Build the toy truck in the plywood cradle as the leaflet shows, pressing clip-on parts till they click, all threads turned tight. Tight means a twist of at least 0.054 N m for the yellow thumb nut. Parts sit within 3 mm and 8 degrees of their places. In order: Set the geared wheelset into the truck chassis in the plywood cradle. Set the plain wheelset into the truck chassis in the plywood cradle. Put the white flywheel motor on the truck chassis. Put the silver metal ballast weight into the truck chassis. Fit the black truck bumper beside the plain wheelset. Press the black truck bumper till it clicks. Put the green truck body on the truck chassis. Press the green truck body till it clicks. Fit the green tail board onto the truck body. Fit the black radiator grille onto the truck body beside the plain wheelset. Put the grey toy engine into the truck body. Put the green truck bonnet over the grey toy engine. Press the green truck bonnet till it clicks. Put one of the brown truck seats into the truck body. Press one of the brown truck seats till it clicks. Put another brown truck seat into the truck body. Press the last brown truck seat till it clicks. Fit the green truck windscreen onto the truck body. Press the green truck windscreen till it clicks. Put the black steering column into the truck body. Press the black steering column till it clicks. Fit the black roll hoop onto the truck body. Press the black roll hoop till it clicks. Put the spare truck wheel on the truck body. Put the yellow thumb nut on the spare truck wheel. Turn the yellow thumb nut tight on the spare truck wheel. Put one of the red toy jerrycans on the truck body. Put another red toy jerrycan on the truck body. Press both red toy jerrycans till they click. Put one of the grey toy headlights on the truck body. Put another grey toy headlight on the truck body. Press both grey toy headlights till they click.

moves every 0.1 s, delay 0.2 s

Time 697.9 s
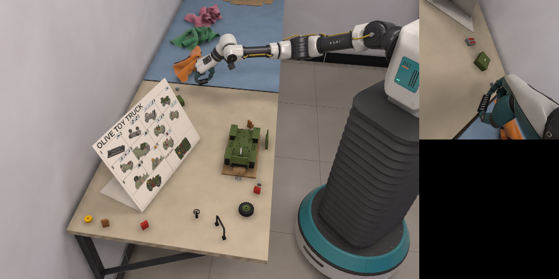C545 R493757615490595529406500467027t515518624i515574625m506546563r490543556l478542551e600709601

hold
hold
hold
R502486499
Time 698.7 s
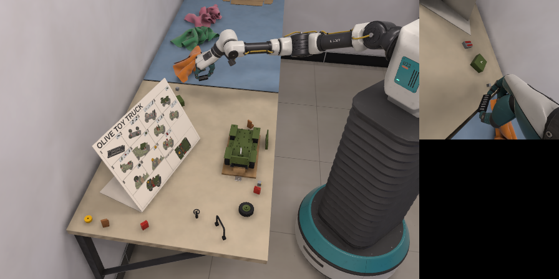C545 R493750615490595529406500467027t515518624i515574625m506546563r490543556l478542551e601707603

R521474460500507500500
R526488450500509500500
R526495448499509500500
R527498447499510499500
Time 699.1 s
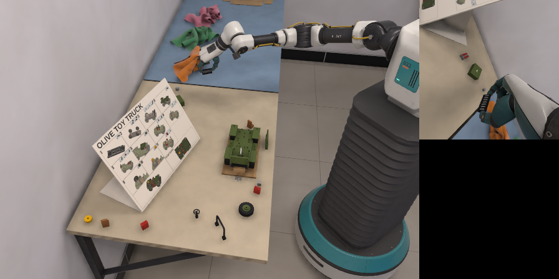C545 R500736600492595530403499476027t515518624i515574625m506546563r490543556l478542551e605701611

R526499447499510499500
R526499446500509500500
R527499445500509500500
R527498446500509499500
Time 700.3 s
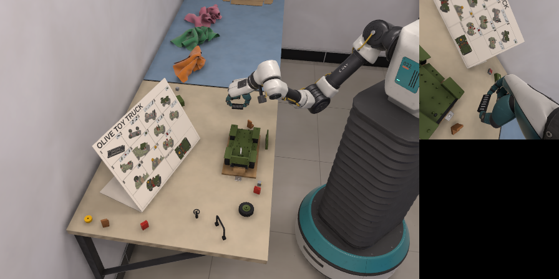C545 R530736536504595530401499515027t515518624i515574625m506546563r490543556l478542551e610737542

R509533483501503499500
R504535496
R502526500
R501513500
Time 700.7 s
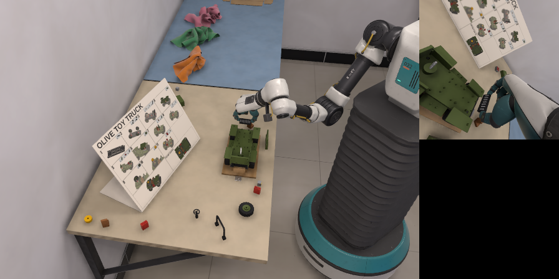C545 R534745526506595530402500521027t515518624i515574625m506546563r490543556l478542551e617739533

hold
hold
hold
hold
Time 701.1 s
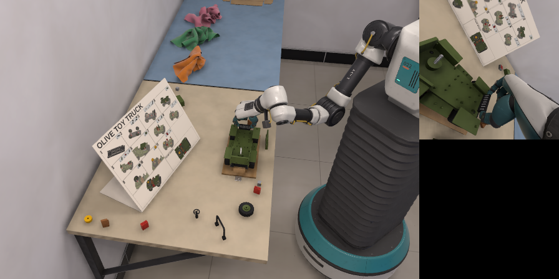C545 R534750526506595530402500521027t515518624i515574625m506546563r490543556l478542551e620741534

R504498504499500501500
R506498507
R505498506
hold
hold
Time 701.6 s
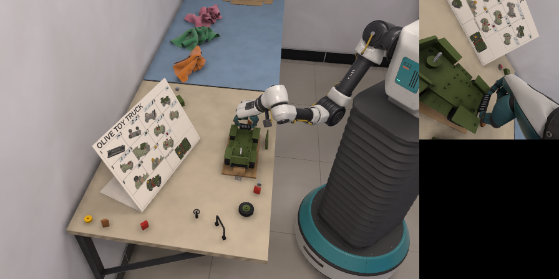C545 R535751527506596529402499521027t515518624i515574625m506546563r490543556l478542551e620742535

hold
hold
R501499500500501499500
hold
R501502500
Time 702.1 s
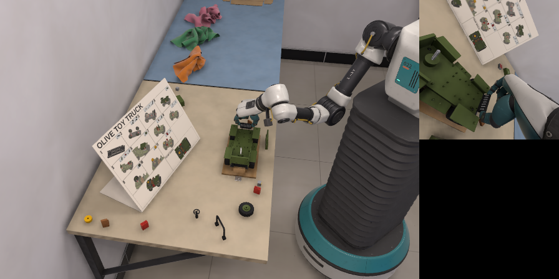C545 R535750528506596529402499521027t515518624i515574625m506546563r490543556l478542551e621742536

R501504500
R502504500
hold
hold
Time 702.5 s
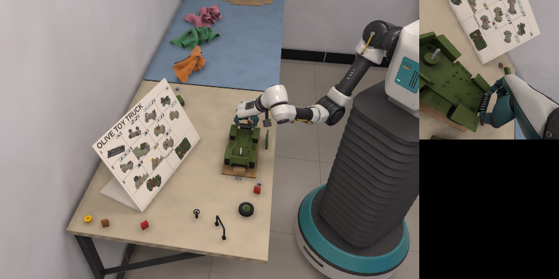C545 R535752528507595529402500522027t515518624i515574625m506546563r490543556l478542551e620742536

Rt501507499i501492499
Rt500499500i500499500
Rt500498500i500502500
Rt500495500i500504500
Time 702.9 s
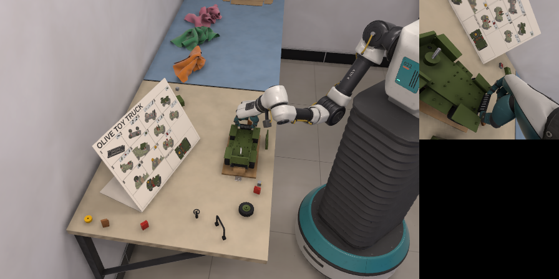C545 R535752528507596529402500522027t515518624i516574625m506546563r490543556l478542551e621742536

Rt500492500i500508500m500499503r500499502l500499501
Rt501491500i500509500m500498507r501496504l501497503
Rt501493500i499510500m500498507r500499505l500499504
Rt501495500i499510500m500499507r500499503l500499503
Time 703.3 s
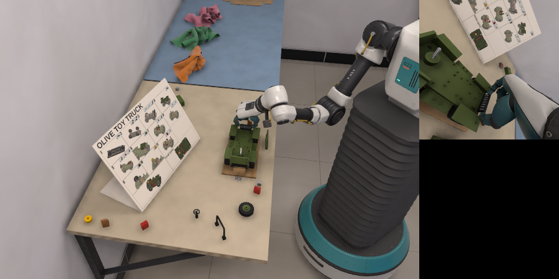C545 R535752528507595529402500522032t514514624i516576625m506545563r490543556l478542551e621742536

Ri499511500m500500505r500501505l501499505
Rt502495500i499512499
Ri499513499l501500504
Rt502494500i499514499r500500502
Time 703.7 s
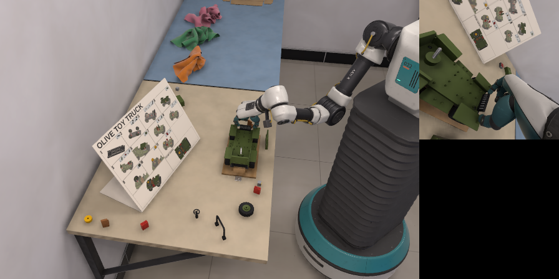C545 R536752528507595529402500522035t514511624i515578625m506543573r490541563l479539557e621742536

Ri499514500l500500501
Ri499515500r500499501
Rr500499501
R500499500t503493500i499516499
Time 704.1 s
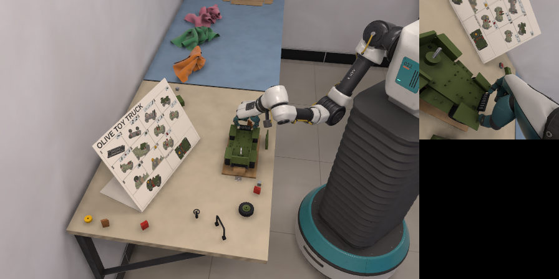C545 R536752528507595529402500522035t514512624i515579625m506543574r490541565l479539560e621742536

Rt503492500i499516499m500500501
Ri499517499
Rt503491501i498518499
hold
Rt503490500i498519498
Rt501497500i501500500
Rt500501499i501493501
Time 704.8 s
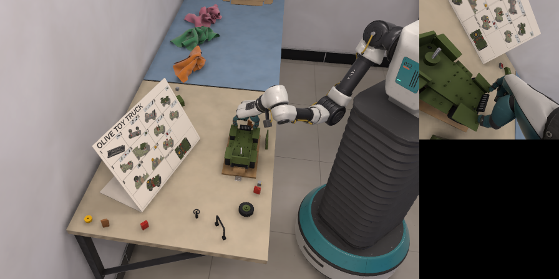C545 R535752528507595529402500522046t515508625i514595625m506543575r490540566l479539560e620742536

Rt500503499i501491501
Rt500503500i501492501m500500499r500500499
Rt500510500i501487501m500500497r500500497l500500498
Rt501516499i502484500l501500497
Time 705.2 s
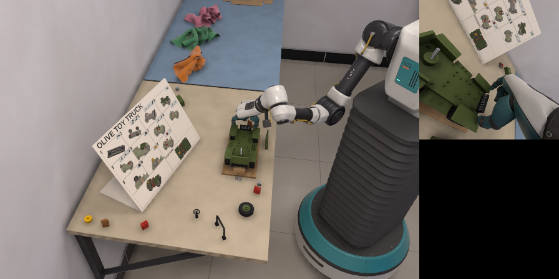C545 R535752528507595529403500522043t515509624i514590625m506543575r490540566l479539560e621742536

Ri501485499m500500497r500500497
R501495500t501511499i501488499m500500497r500500497l501501497
R501488500t500506499i500495499m500500497r500500497
R501481500t500499500i500502500m500500497r500500497l500500498
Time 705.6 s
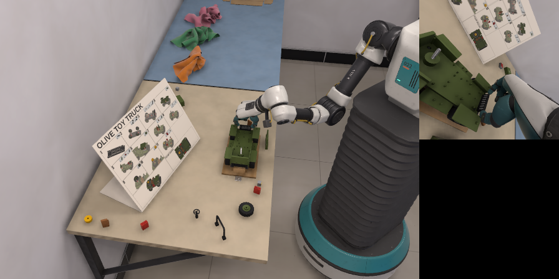C545 R535752528507595529402500522026t515519624i515577625m506543571r490540563l479539557e621742536

R501479500r499501499l500500499
R501483500m500500501r499501502l500500501
Rt500501500i500499500m500500503r500500503l500500503
Rt500493500i500503500m500500504r500500503
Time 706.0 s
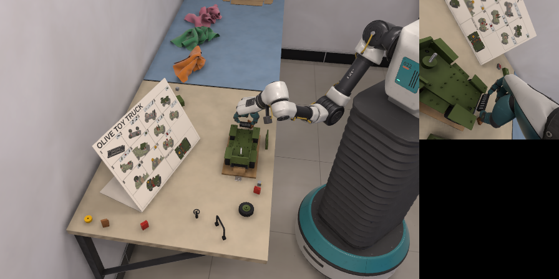C545 R535747528507596529402500522027t515519624i515579625m506544568r490540560l479540554e619741535

Rr500500502
Rl500500501
R502498499t500496500i500503500m500500503r500500502l500500502
Ri500502500r500500502
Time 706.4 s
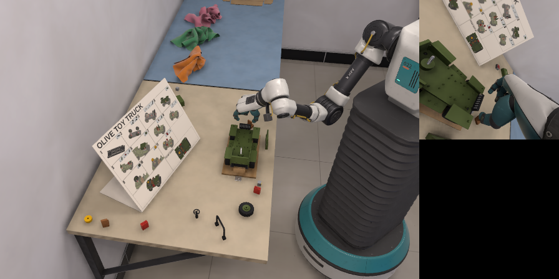C545 R535745528507595529402500522034t515513624i515581625m506543572r490541563l479540557e618740535

hold
Rr500500501
hold
hold
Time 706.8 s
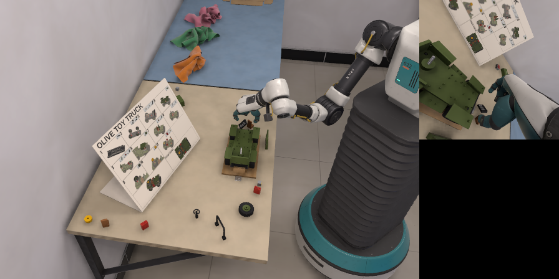C545 R535745528507595529402500522038t515510624i515583625m506543574r490541565l478540559e618740534

hold
R497501508502501500500t500499500i500501500
R492504517504502499500
R486508527506503498500
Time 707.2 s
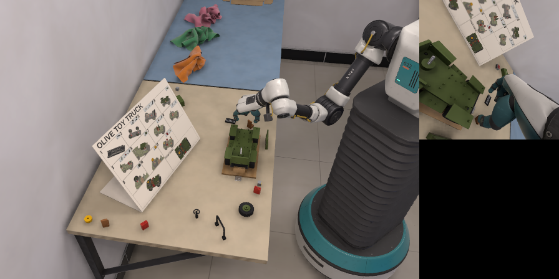C545 R535745528507595529402500522038t515510624i515583625m506543574r490541566l478540559e618740534

R482510533508504498500
R479511538509504498500
R479512539509504498500
R481514537509504499500
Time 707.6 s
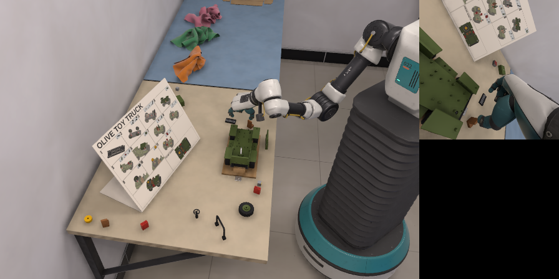C545 R530748538510593536403501526040t515509624i515584625m506543574r490541566l478540559e614740542

R484517532508504499500
R491519519
R497518508502501500500
R501512501
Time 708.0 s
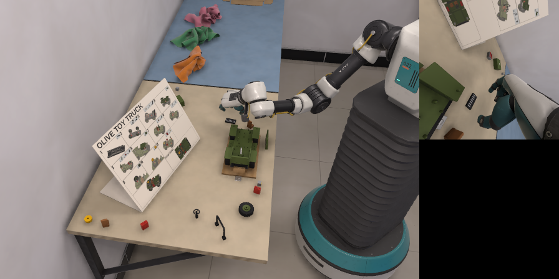C545 R523755554516587546405501532040t515509624i515584625m506543574r490541566l478540559e609737550

R502503499
hold
hold
hold
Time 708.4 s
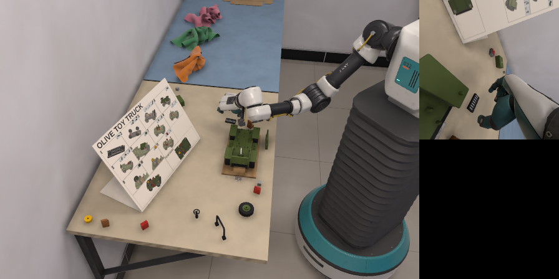C545 R522760556517586547405500533040t515509624i515584625m506543574r490541566l478540559e609738551

R501507500
R501516500500499500500
R502521500
R502519499
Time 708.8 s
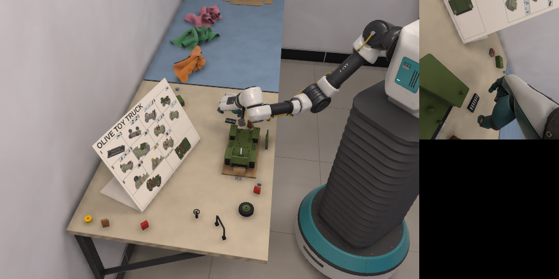C545 R522761556516587547405500533040t515509624i515584625m506543574r490541566l478540559e610738551

R501515499
R501511500
R501505500
hold
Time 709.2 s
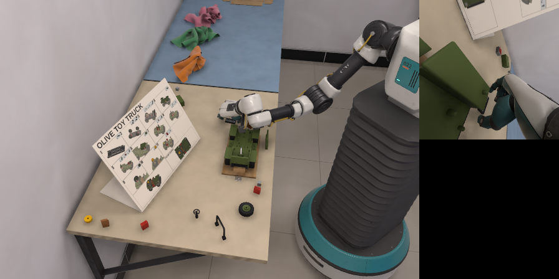C545 R522770556516586547405501532040t515509624i515584625m506543574r490541566l478540559e612740551

hold
Rt500505500i500495500
hold
Rt501505500i501495500
Rt501505500i501495500
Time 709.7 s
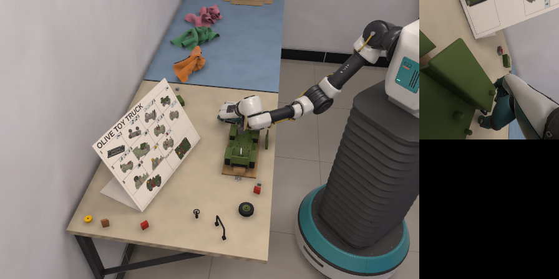C545 R522771556516587548405500532038t514510624i514583625m506543574r490541566l478540559e612740551

Ri501495500
Rt501504500i501495500
Rt501504500i501495500
hold
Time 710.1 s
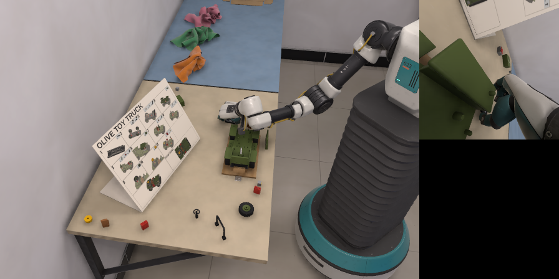C545 R522771556516587548405500532031t514515624i514579625m506543574r490541566l478540559e612740551

Rt501504500i500495500
Rt501504500i501500500
hold
Rt501500500i501499500
Rt501505500i501493500m500500499r500500499
Rt501510499i501487499m500500497r500500497l500500498
R502499500t502514498i502484498l501500497
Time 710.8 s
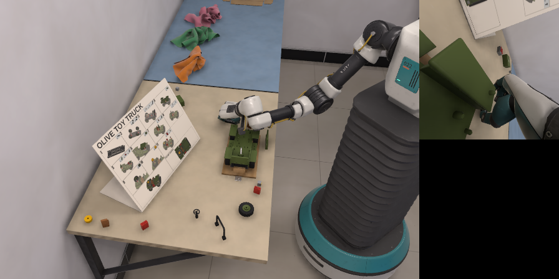C545 R522771556516587548405500532027t514518624i515577625m506543574r490541566l478540559e612740551

R502493500m500500497r500500497
R502486501t502515497i502484497m500500497r500500497l501501498
R502481500t502510498i501490498m500500497l500500498
R501478500t500506499i500495499m500500497r500500497l500500498
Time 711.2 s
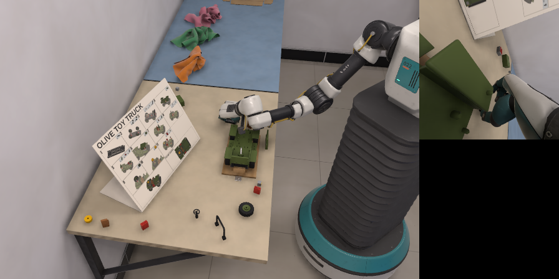C545 R522769556516587547405500532015t515526624i516568625m506543571r490540562l479540556e612740551

R501478500t500504500i500496500m500500497l500500498
R501482500t499497502i498503502m500500506r500500506l500499505
Rt500498502i499503502
Rt499500502i499500502
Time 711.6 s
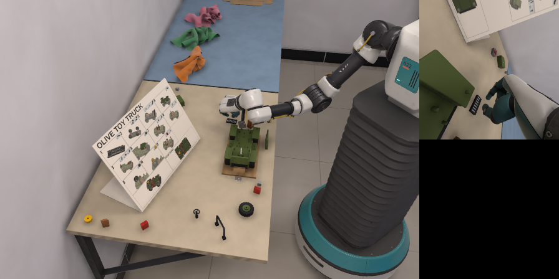C545 R522762556516587547405500532002t516535622i516559623m506543567r490540560l479540554e610739552

Rt500503501
R501498500t500504500i501495500
Rt500505500i501493500
Rt500505500i501493500
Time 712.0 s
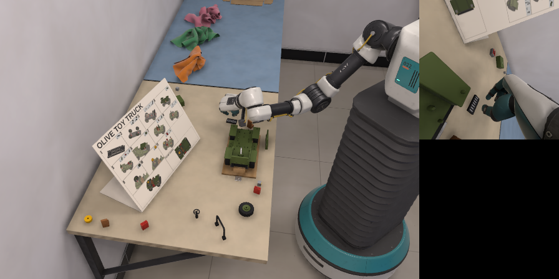C545 R522761556516587547405500532003t515534625i515561626m506543574r490540566l479539560e610738552

Rt500504500i501493500
Rt500492500i499505500
Rt500478500i499522499
Rt500472500i498532500
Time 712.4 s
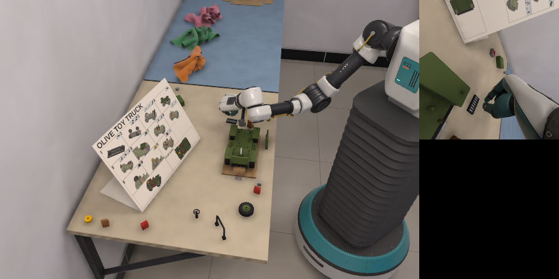C545 R522761556516587547405500532000t515539625i517554626m506543574r490540566l479539560e610738552

Ri500524498
hold
hold
hold
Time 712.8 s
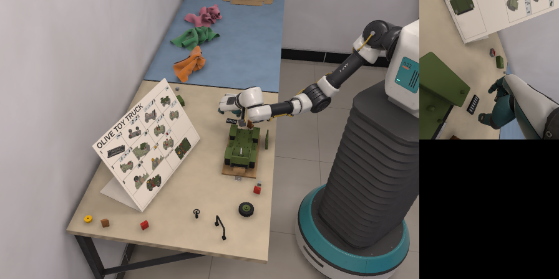C545 R522761556516587547405500532037t515511625i515583626m506543574r490540566l479539560e610738552

hold
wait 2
R503508499500499500500
R505517498
R506521498500499500500
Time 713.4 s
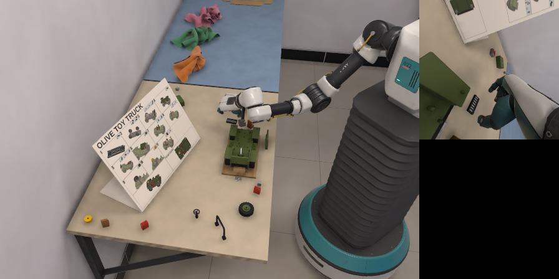C545 R522761556516587547405500532040t515509625i515584626m506543574r490540566l479539560e610739552

R504517499500499501500
R503515500
R501511500
R501505500
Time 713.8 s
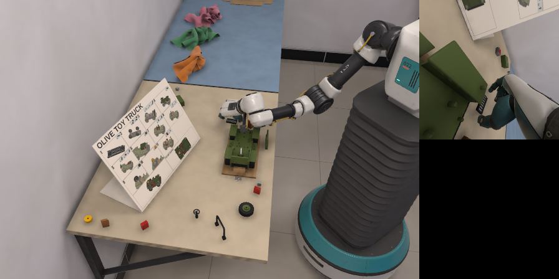C545 R523769555515587548405500530040t515509625i515584626m506543574r490540566l479539560e614741552

hold
hold
Rt501506500i500495500
hold
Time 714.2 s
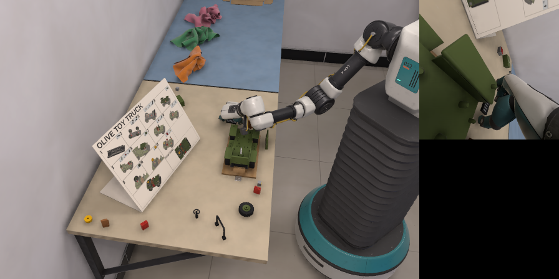C545 R523771555515587548405500530040t514509624i515584625m506543574r490540566l479539560e614741552

hold
Ri501495500
Ri501495500
Ri501495500
Rt502504500i501495500
Ri501495500
Rt502500500i501495500
Ri501495500
Ri501495500
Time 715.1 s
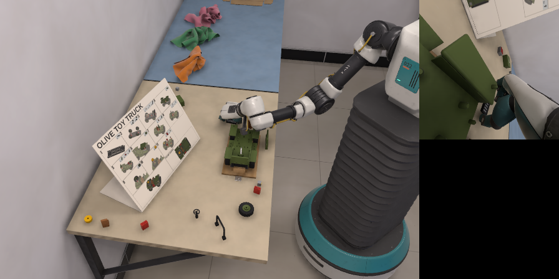C545 R523771555514587548405499530035t513512624i514580625m506543574r490540566l479539560e614741552

Ri501495500
Ri501495500
Ri501495500
Ri501495500
Ri501495500
Ri501494500
hold
Ri501494500
Ri501494500
Ri501494500
Ri501493500
hold
Ri501492499
Ri501491499
hold
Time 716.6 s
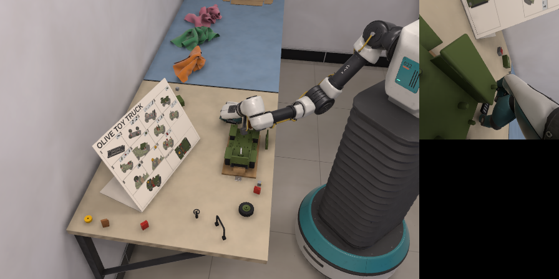C545 R523771555514587548405499530033t513512624i514575626m506543574r490540566l479539560e614741552

hold
Ri501494500
hold
Ri501493500
Ri501492499
Ri501491499
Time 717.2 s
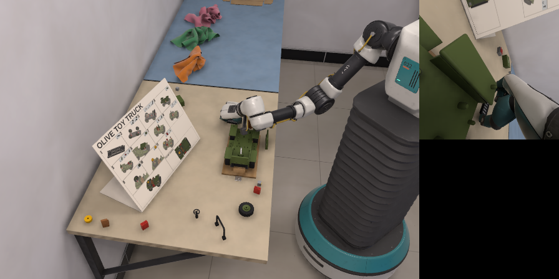C545 R523771555514587548405499530031t513512624i514572626m506543574r490540566l479539560e614741552

Ri501490499
Rt501504500i501494499
Rt502509500i502490498m500500498r500500498l500500498
Rt502510499m500500497r500500497l501500497
Ri502489497m500500497r500500497
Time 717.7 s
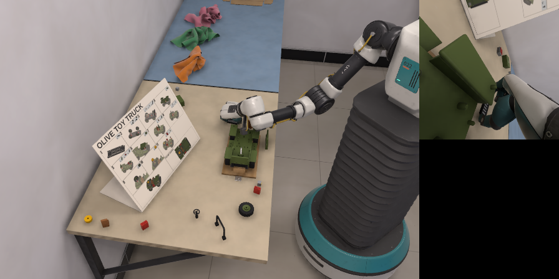C545 R523771555514587548405499530030t514512624i514570626m506543574r490540566l479539560e614741552

Rm500500497r500500497l501501497
Rt501508500m500500497r500500497
Rm500500497r500500497l500500498
Rt501509500m500500497r500500497l500500498
hold
R503502500m500501498r500501498l500501498
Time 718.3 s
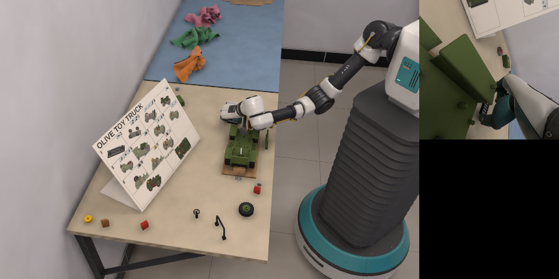C545 R523771555514587548405499530028t514513624i514569626m507544568r490540561l479540555e614741552

R502500500
R502498500
R502495500t502508499m500500499r499501499l500501500
R502491500
R502488500t502506499i501492499r500501500
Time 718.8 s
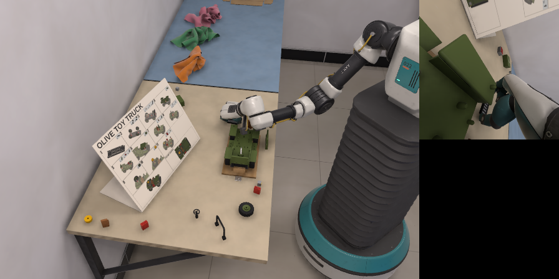C545 R523770555515587548405500530028t514513624i515568625m507544565r490541558l478541552e613741552

R502488499t501505500i500495500m500500501
R501487500t500502500i500498500m500500502r500500501l501499501
R500485500t500502500i500498500r500500502l501499502
R501483500t500504501i500498501m499499509r500498508l500498507
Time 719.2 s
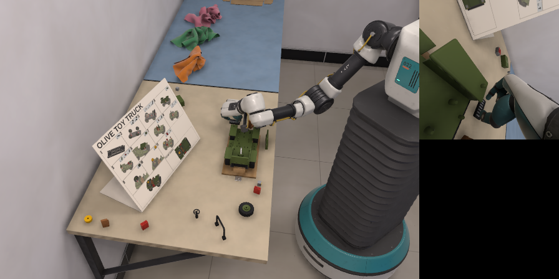C545 R523767555515587548405500530017t515520624i516560625m507544565r490542558l478541553e613740552

R502487499t500505500i500499501
Rt499505500i500497500l500499504
R501497500t500506500i501495500
hold
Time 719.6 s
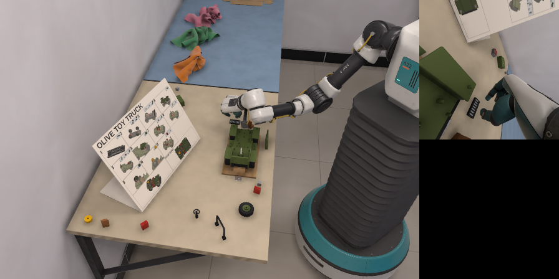C545 R523762555515587548405500530011t515525624i516558625m506543574r490540566l478539559e612740552

R501498500t500505500i500496500
Rt500505500i500495500
Rt500505500
Rt500505500
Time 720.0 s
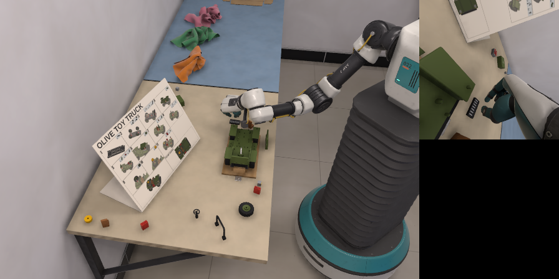C545 R523762555515587548405500530003t515530624i516554626m506543574r490540566l479539559e612739552

R502498499499498500500t500505500i500499500
R503498500498495501500t500505500
R503497501497491501500t500505500
R503496501496486501500t500505500
